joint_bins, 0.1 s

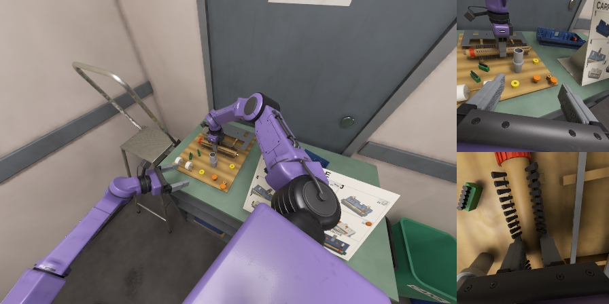R joints 103 42 24 59 120 61 -38, 565 -482 35, -1 0 -100, 26 -97 0, 29. L joints 67 10 93 68 123 51 -93, 487 -189 157, -21 -90 -38, -98 22 0, 94. Torso joints 834. Base. Head -49 49. Camera 102 -59 708, 43 -49 -75, -75 -66 0

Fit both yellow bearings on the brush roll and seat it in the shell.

137 128 123 135 127 127 131 0 128 128 128 128 128 128 127 255 129 128 128 128 128 128
